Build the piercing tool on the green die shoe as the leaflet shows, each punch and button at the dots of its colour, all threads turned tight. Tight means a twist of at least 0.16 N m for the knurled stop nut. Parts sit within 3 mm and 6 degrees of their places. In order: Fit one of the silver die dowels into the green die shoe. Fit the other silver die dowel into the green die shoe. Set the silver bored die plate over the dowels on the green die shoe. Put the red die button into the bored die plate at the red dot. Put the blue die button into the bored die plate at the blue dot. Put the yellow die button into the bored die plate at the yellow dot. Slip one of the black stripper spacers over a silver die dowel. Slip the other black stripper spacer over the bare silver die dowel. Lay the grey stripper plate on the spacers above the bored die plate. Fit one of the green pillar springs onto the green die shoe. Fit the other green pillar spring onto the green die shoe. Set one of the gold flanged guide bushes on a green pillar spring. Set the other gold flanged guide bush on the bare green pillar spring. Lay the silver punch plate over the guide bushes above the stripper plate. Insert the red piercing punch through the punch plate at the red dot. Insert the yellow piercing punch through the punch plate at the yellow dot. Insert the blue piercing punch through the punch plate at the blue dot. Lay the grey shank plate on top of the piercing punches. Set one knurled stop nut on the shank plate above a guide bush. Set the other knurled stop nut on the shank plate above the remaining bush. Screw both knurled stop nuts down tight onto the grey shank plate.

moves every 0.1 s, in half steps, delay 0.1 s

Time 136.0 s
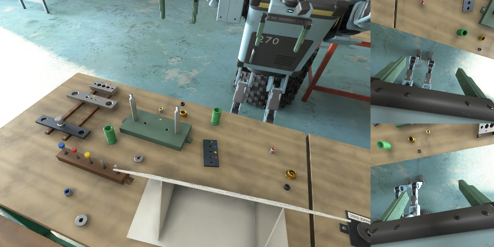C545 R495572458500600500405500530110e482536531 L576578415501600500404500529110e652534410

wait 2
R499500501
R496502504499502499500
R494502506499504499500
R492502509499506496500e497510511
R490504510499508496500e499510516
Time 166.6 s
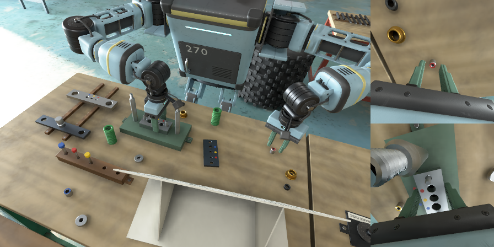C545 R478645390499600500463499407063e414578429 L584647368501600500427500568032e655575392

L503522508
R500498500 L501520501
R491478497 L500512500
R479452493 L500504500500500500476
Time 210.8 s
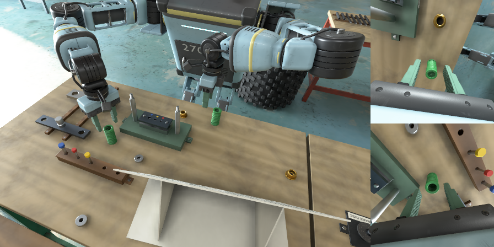C545 R436632376499600500431499428050e401572444 L531630406500600500535500594050e597558367

L528524494
hold
L501504499
L500500500
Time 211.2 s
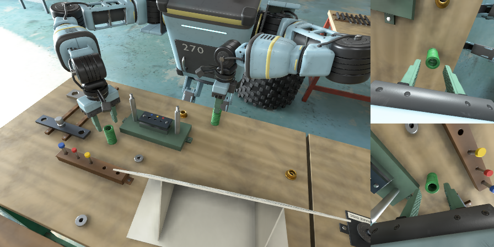C545 R436632376499600500431500428050e401572444 L536633404500600501536499593050e601560367

hold
R499510501
R497526503
R499538504
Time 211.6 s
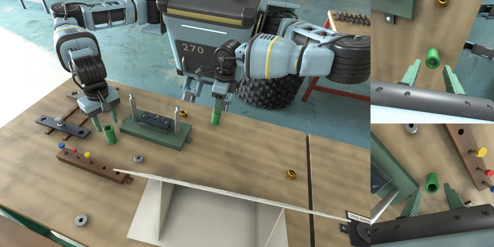C545 R435636377499600500431500428050e400573444 L536633405501600501536499593050e601560367

R501540501
R500530500
R500514500
R500504500500498500474
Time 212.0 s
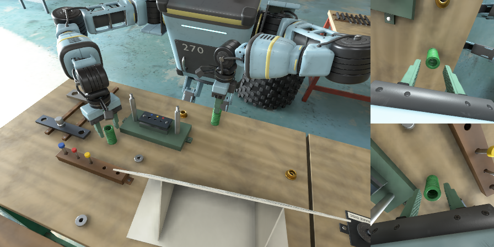C545 R435641377499600501431500428050e401576444 L536633404501600501536499593050e601560367

R500500500
R500500500500500500500
hold
R501488501
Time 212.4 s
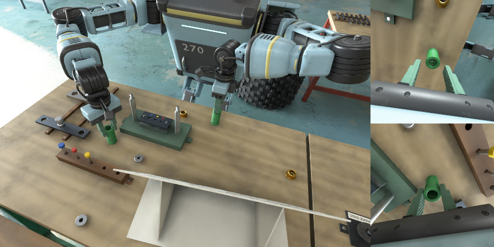C545 R435641377499600501431500428033e401576444 L536633404501600501536499593050e601560367

R503466506
R509438511
R517412522e493454513
R523396528e495444514
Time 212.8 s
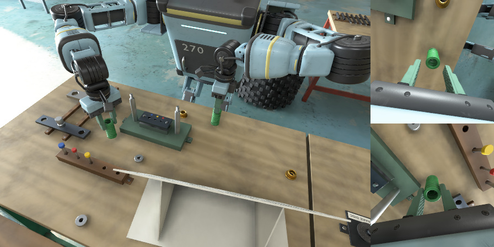C545 R437629379499600500431499428033e400570446 L536633404501600501536499593050e601560367

R526390531
R527392532
R527394535501500501500
R536412546e504454510
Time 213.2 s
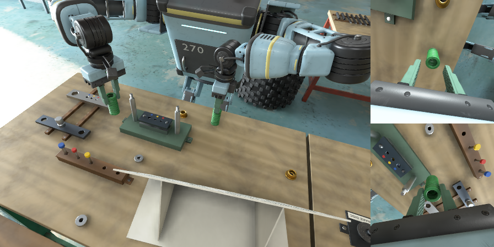C545 R444603388499600500431499428033e399560448 L536634404501600501535499593050e601560367

R552440562e502462513
R552472562e497476514
R537500545e497496506
R519514524e496504504
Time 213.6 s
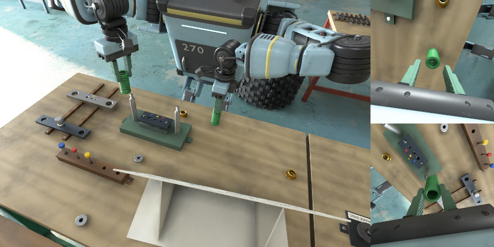C545 R453598398498600500431499428033e399555450 L536634405501600501536499593050e601560367

R506508508e499502501
hold
hold
hold
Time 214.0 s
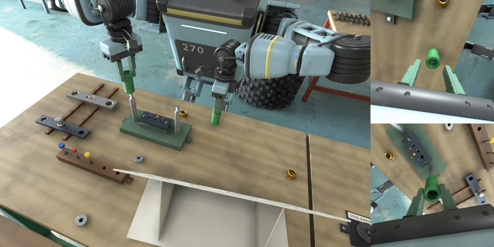C545 R454599399499600501431499428033e399555451 L536633404501600501535499593050e601560367

hold
hold
R499500499
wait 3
R503502500
R504506501499500499500
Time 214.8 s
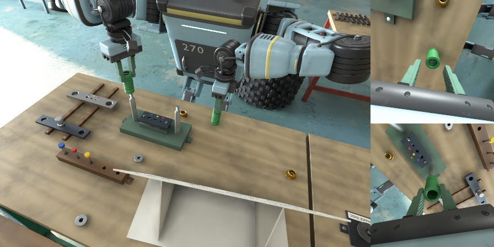C545 R454600399499600500431499428033e399555450 L536633404501600501536499593050e601560367

R504512501
R501520501
R500532500501500499500
R500542500
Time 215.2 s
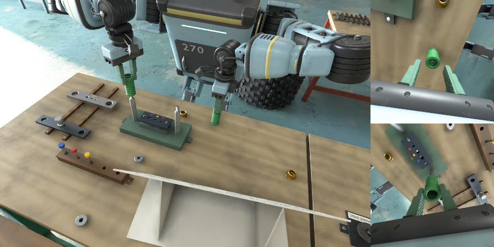C545 R455604399499600500431500428033e398558450 L536633405501600501536499593050e601560367

R500558500
R500570500
R501576501e497530497
R501576501
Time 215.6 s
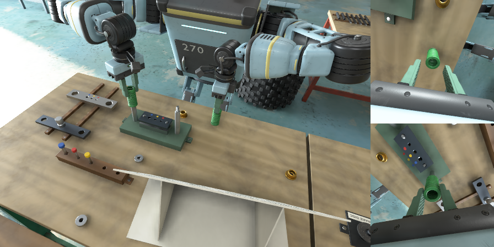C545 R454621399499600501431500428033e398564450 L536633404501600500536499593050e601560367

R501574501
R501570501
R501548499
R500528500
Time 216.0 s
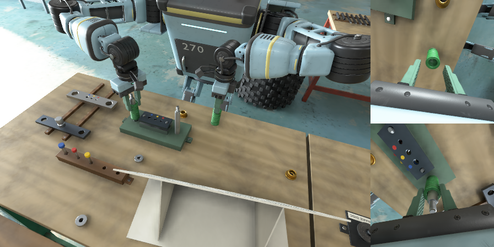C545 R454634399499600501431500428033e397572449 L536633404501600501536499593050e601560367

R500510500
hold
R500500500
hold
R500500500500500500512 L500504500
L499518501
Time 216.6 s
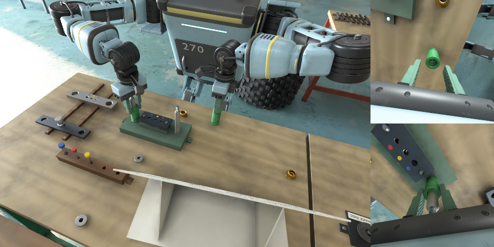C545 R454635399499600501431500428033e397572449 L536634404501600501536499593050e601560367

L499532501
L499538501
R500498500 L499536501
R500484500 L500522500
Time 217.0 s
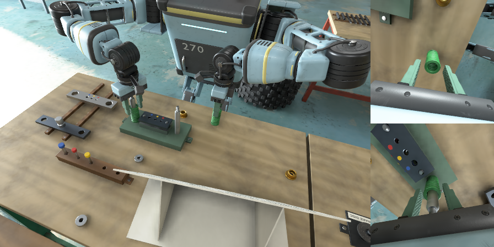C545 R454635399499600501431500428045e397572449 L536640405501600501536499593050e599565366

R497468503 L500506500499500501474
R489450511e493470516
R478442523
R462456536
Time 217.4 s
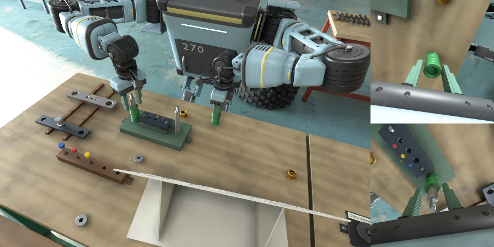C545 R453626401499600500431500428045e396567453 L536642405500600500536500593033e599566366

R454480544
R462498536
R478510523 L500498500
R493510510500500503500 L496482496
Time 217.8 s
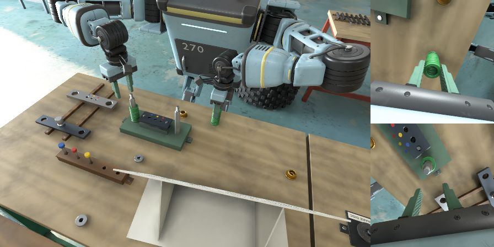C545 R445623409500600500431500428045e391568463 L536642405500600500536500593033e599566366

R499504501 L487460493
R500500500 L472436486
L459420479
Re499500499 L453410474e477444509
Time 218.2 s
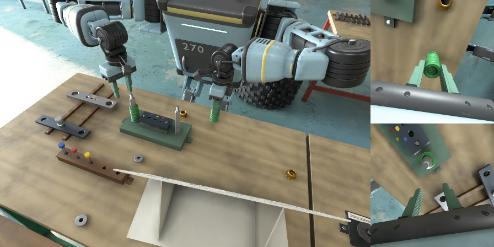C545 R444624409498600500431499428045e391568463 L532632403500600500536500593033e597558367

L450408474e476446510
L449408472e470456510
L443410470500500500500e465456510
L434426464e452466509
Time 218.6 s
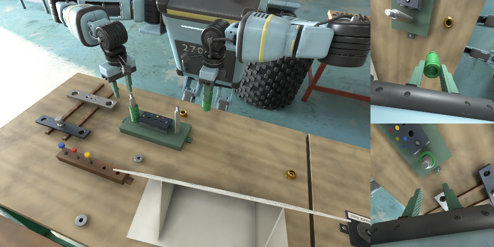C545 R444623409498600500431499428045e391567463 L520612397500600500535500594033e591548369

L424440460e442476508
L419454457e436484508
L422466457
L444488468
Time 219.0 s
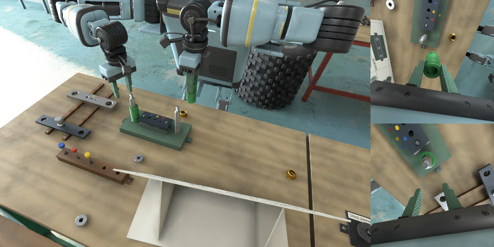C545 R444624409498600500431499428045e391567463 L504600388501600501535499594033e577544371

L466508481
L486512492
hold
hold
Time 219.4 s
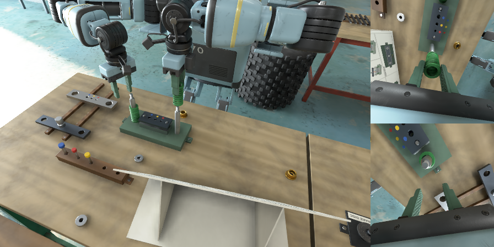C545 R444624409498600500431499428045e391567463 L497600384501600500535500593033e573545371

hold
L501504499
L500508497
L499514499
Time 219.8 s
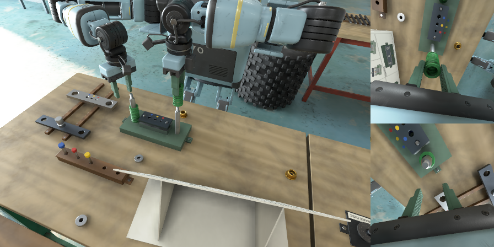C545 R444624409498600500431499428045e391567463 L497601384501600500535500594033e573546371

L500520500
L501532501
L500544500
L500558500e498522493
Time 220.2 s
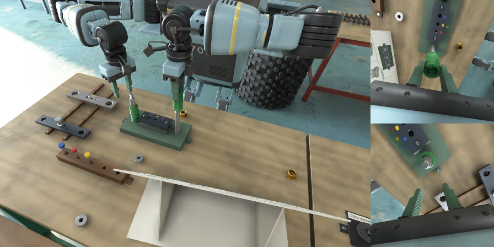C545 R444624409498600500431499428045e391567463 L497608384501600500535500594033e573549370

L500570500e497530492
L500578500e496536490
L499580499e493538490
L499574499
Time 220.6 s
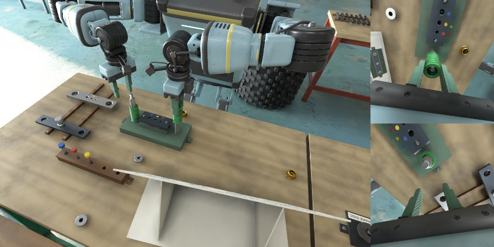C545 R444624409498600500431499428045e391567463 L497627384501600500535499593033e572556368

L500568500
L499546499
L500532500
L500514500
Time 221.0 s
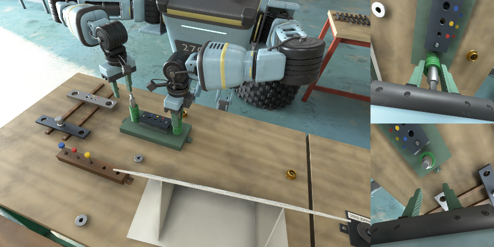C545 R444624409498600500431499428045e391567463 L497636384501600500536500593033e571563367

hold
hold
L500502500500500500512
hold
hold
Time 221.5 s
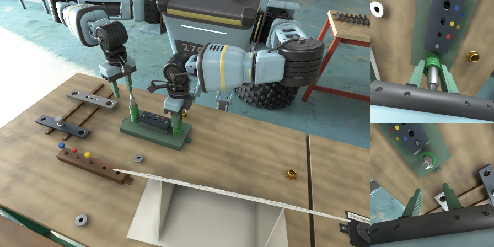C545 R444624409498600500431499428045e391568463 L497636384500600500536500593044e571563367

hold
R507502507500500500497
R520508520
R541516532 L501486499
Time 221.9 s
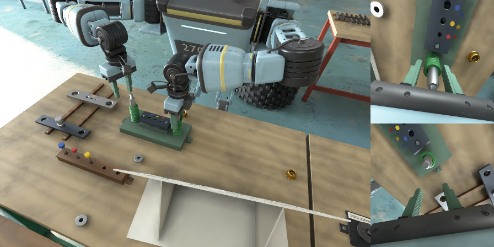C545 R446624411498600500431499428042e391568463 L497636384500600500536500593045e571563367

R564524543 L503462500
R581528543e522504452 L525446491e530466498
R592532534501500499500e534506430 L562448477e566466498
R599532521e548512413 L591462461500500500497e599478493
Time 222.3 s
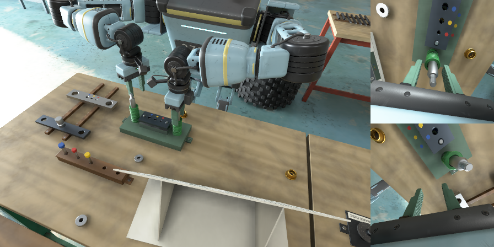C545 R460629419498600500431498428042e395569453 L501628383500600500536500593045e578558367

R602534504e562518404 L607480456501500499497e613492504
R602532490e575520403 L614488455e620500511
R602530482e581520408 L615492453500500500500e620504520
R599530479e588526418 L615502453e616512527
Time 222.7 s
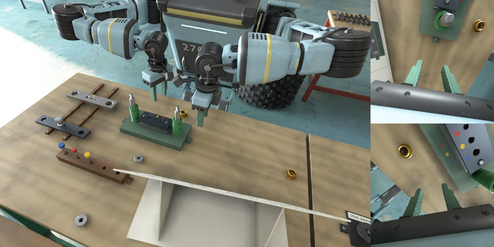C545 R482637418498600500431499428042e411573432 L524623373500600500536500593042e604557368

R594528477e587524431 L615506453e612516531
R573528479e569520452 L614514455e604520540
R545532488e543520473 L611522455
R520526494 L608530455
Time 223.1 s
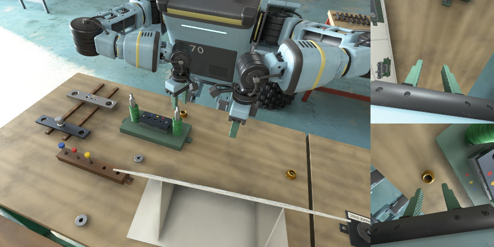C545 R500643413498600500431498428042e426578421 L549626363500600500536500593042e627561376

L607538456
L607542456
R500500500 L605546458e560524547
R500500500 L605548458e549520545
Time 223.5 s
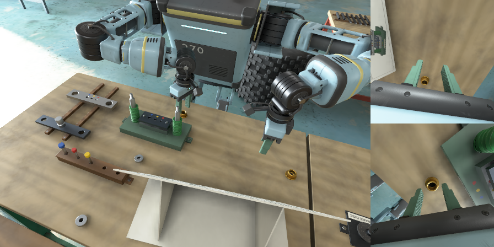C545 R501646413498600500431498428042e427579420 L572634353500600501536499593042e643568387

L603548458499498499500
L584546465
L553542479
L524530490
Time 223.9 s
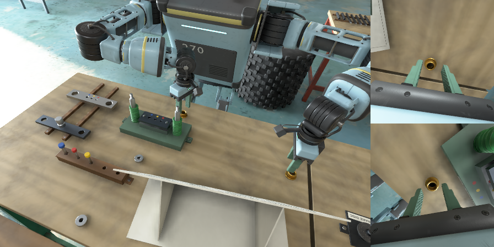C545 R501646413498600500431498428042e427579420 L592644345500600500535500594042e650573394

L507514496
hold
hold
hold
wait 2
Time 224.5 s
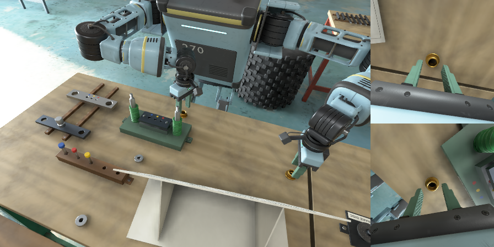C545 R501646413498600500431498428042e427579420 L594647345501600500535500594042e650573394

hold
L499500499
hold
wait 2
R500514500
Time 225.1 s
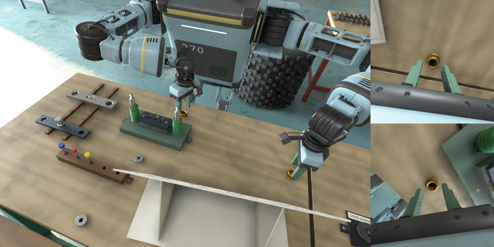C545 R501646413498600500431498428042e427579420 L593647344501600500535500594042e650573394

R500526500
R500530500501500499500
R501526501
R501518501
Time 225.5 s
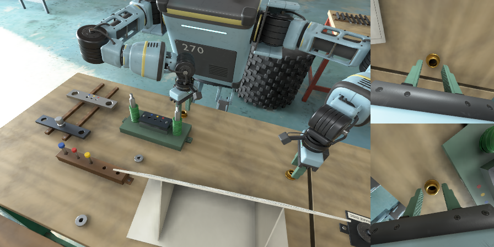C545 R501652413498600500431499428042e427583421 L593647344501600500535500594042e650573394

R500506500
hold
R500500500500500500475
R500500500
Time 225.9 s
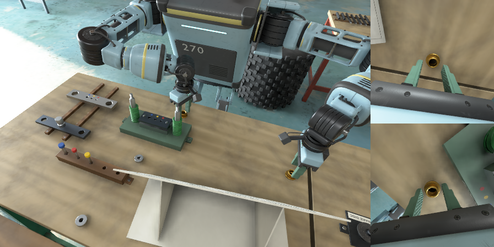C545 R501652413498600500431499428029e427583421 L593647344501600500535500594042e650573394

hold
hold
R500496500
R493480499
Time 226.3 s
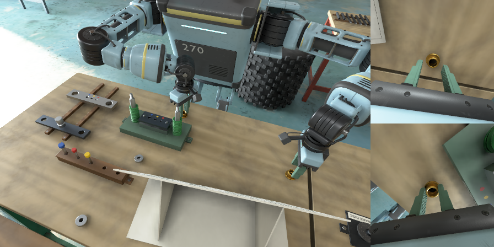C545 R501652413498600500431499428025e427583421 L593647344501600500535500594042e650573394

R483460495
R463438486
R446420481
R436412480499500501500
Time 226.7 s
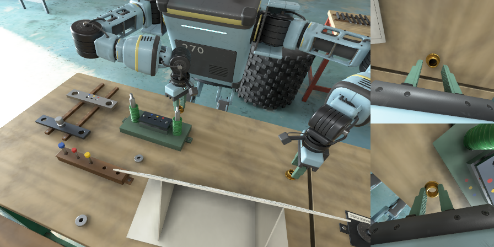C545 R494640411499600500431500428025e420576425 L593647344500600500535500594042e650573394

R433412480e448438545
R430414477
R428418474
R418428473
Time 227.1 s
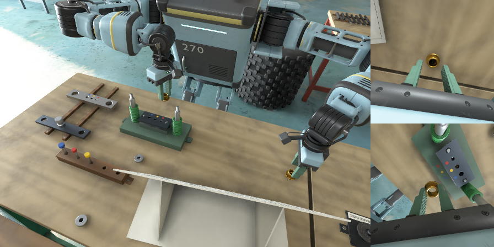C545 R479621406499600500431499428025e408564436 L593647344501600500535500594042e650573394

R411440472
R409452470
R413462471
R435484478
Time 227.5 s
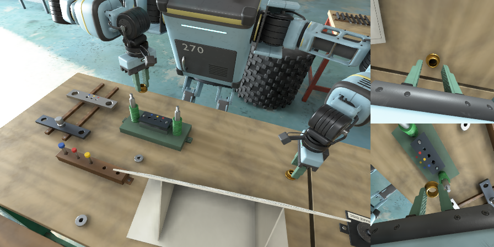C545 R460609401500600501431500428025e400562447 L593647344501600500535500594042e650573394

R462504485
R484510493
hold
R500500500
